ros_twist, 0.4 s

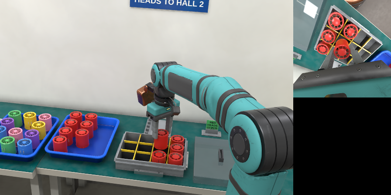R 538 56 115, 1 0 -100, -44 90 0, 49. Camera -534 341 806, 87 -18 -45, -18 -98 4

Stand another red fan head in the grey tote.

twist: {linear: {x: 0.000, y: -0.002, z: -0.101}, angular: {x: 0.00, y: 0.00, z: 0.00}}
gripper: {position: 0.043}
